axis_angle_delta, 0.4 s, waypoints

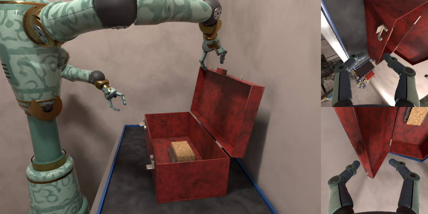R 371 -476 354, 52 14 -84, -73 59 -35, 44, tips 0 -28 96, 0 27 97. L 277 -108 163, 11 -78 -61, 59 -45 68, 26, tips 0 19 97, 0 -18 97. Camera -248 -822 431, 70 65 -30, 68 -73 0

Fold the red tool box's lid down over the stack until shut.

right position: 2.1 -0.7 -1.6; rotation: -0.08 0.16 0.98 0.5; gripper: 4.4; thumb: 0.0 0.0 0.0; index: 0.0 0.0 0.0
left position: -0.2 -0.8 -2.0; rotation: -0.82 0.21 0.53 5.5; gripper: 1.4; thumb: 0.0 -0.7 0.0; index: 0.0 0.6 0.0
